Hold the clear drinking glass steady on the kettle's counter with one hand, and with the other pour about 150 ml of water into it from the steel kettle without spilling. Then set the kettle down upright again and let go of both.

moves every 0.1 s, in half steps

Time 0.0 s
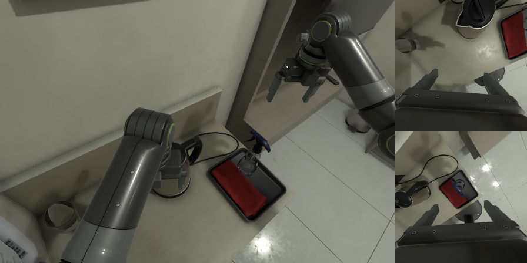C550 R581598370500600500599500510110e621570314 L487622305500600500599500510110e477574232

R503498497 L503498497
R503500503501498501500 L499498501501498501500
R504500513504494504500 L493500507501494504500
R504502526508486509500 L484504515502486509500
R504506540512480513500 L473508521506480513500
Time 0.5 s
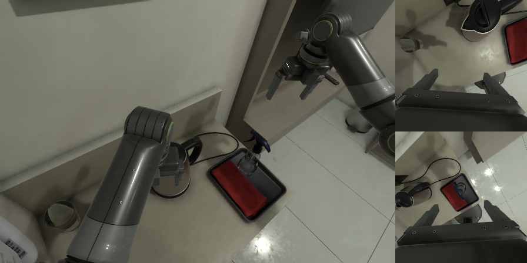C550 R581599375495600504598504518110e622570315 L484623307496600501598504518110e478576234

R503508548512476516500 L467508527508476515500
R503508548513474518500 L465508526508472517500
R503506545516472518500 L465508526506470519500
R503506543516472518500 L466508525508470517500
R502504538516474518500 L468504524508472517500
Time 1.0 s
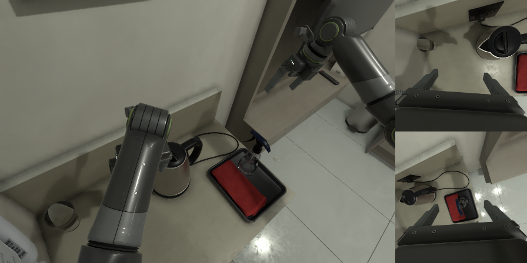C550 R581602389477596513589516544110e629570320 L474626315479598504588517544110e482582239

R505502536517474519500 L469504522508472517500
R507502532517474519500 L472504520506470516500
R507502529517476519500 L474504518506470516500
R507502526519476518500 L475502517505470517500
R507500523519476518500 L479500516505472517500
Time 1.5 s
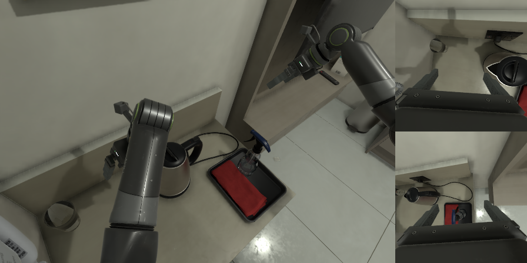C550 R581603398456587521572520567110e637573322 L466627321463593501568527568110e487589247

R510500520519476518500 L481498515506472516500
R510500518519476518500 L482496513506470516500
R513498515522476518500 L482494510505470517500
R515500514522478518500 L483490508505470514500
R516500509522478518500 L479484503505468512500
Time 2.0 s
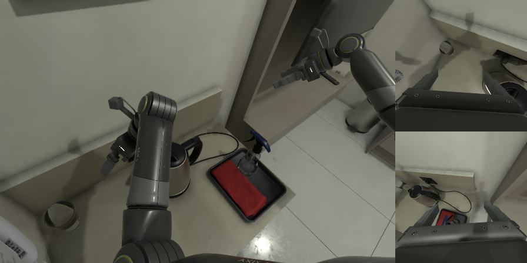C550 R584603403438575524553517583110e645577323 L461627325452587494544530584110e493592256

R517498507522478518500 L472480496504468510500
R518498502522478518500 L465476491504468510500
R521498497520478517500 L457474488507468510500
R522500491520478517500 L453472486508468509500
R519500488519478518500 L451472485508468509500
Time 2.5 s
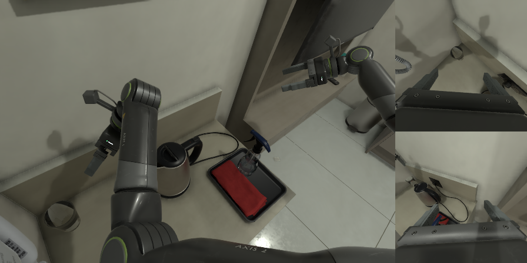C550 R589603404421557522529504595110e654582322 L448620323448583481510528596110e489587261

R516500485513482515500 L453472483508470512500
R515498489509488510500 L451472482508470512500
R509498492505492506500 L451472482509470513500
L454472482509470513500
L456472481509470513500
